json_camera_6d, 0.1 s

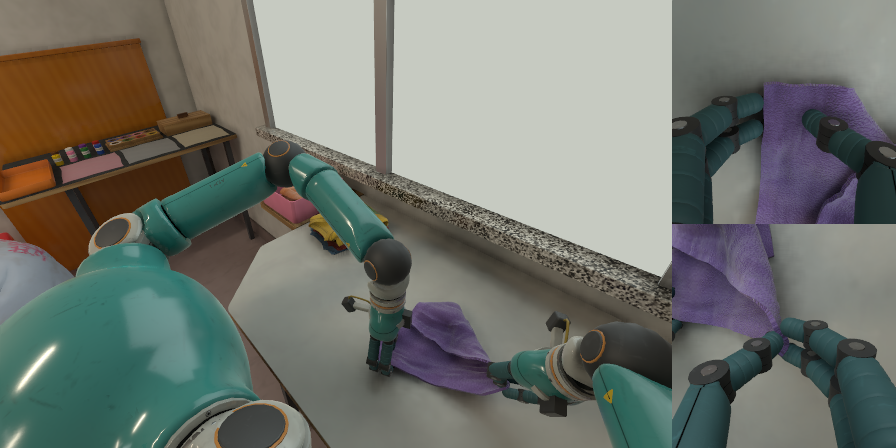R 266 246 520, -4 50 87, 94 32 -14, 0, tips 0 -8 147, 12 6 147, -12 4 148. L 99 252 652, 8 82 56, 43 -54 73, 30, tips 0 23 144, 12 -24 146, -12 -24 146. Base. Camera 598, -8 -83 -56
{"right": {"position": [0.266, 0.246, 0.520], "rotation": [0.343, -0.807, 0.480, 0.938, 0.316, -0.139], "gripper": 0.000, "thumb": [0.000, -0.008, 0.147], "index": [0.012, 0.006, 0.147], "middle": [-0.012, 0.004, 0.148]}, "left": {"position": [0.099, 0.252, 0.652], "rotation": [-0.901, -0.179, 0.395, 0.425, -0.538, 0.728], "gripper": 0.030, "thumb": [0.000, 0.023, 0.144], "index": [0.012, -0.024, 0.146], "middle": [-0.012, -0.024, 0.146]}, "base": [0.000, 0.000, 0.000]}

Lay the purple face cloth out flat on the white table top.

{"right": {"position": [0.266, 0.246, 0.520], "rotation": [0.345, -0.806, 0.481, 0.938, 0.317, -0.141], "gripper": 0.000, "thumb": [0.000, 0.006, 0.141], "index": [0.012, -0.004, 0.143], "middle": [-0.012, -0.007, 0.143]}, "left": {"position": [0.101, 0.251, 0.656], "rotation": [-0.901, -0.180, 0.395, 0.427, -0.534, 0.730], "gripper": 0.024, "thumb": [0.000, 0.020, 0.146], "index": [0.012, -0.020, 0.146], "middle": [-0.012, -0.021, 0.146]}, "base": [0.000, 0.000, 0.000]}
